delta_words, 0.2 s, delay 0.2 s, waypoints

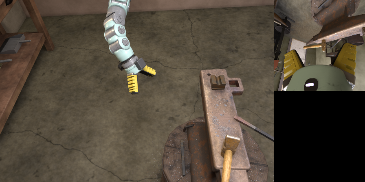R -35 727 648, 47 76 -44, 58 11 81, 87. Camera 1735, -7 76 65, 100 9 0

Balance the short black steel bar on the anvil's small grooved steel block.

R right 42 down 51 near 19 tipnear 6 cw 17 tipright 2
